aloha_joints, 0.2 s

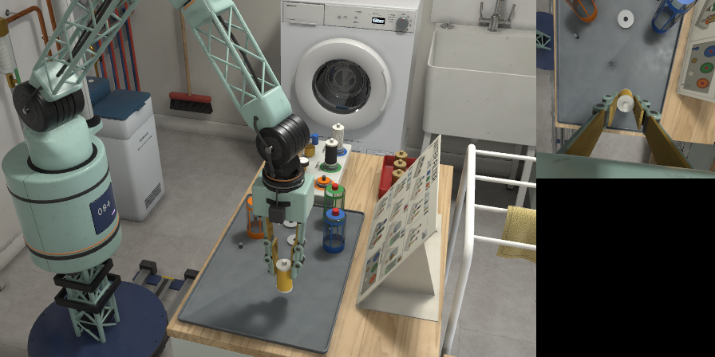R joints 17 40 104 0 35 -107, 763 -230 110, 1 0 -100, 100 -1 1, 36. Torso joints 148. Base. Camera 1035 -1215 1035, -25 79 -55, 96 29 -2
[0.303, 0.701, 1.817, -0.002, 0.615, -1.864, 0.20, 0.148, 0.000, 0.000, 0.000]

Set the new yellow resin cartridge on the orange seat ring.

[0.250, 0.662, 1.828, 0.004, 0.648, -1.816, 0.16, 0.148, 0.000, 0.000, 0.000]
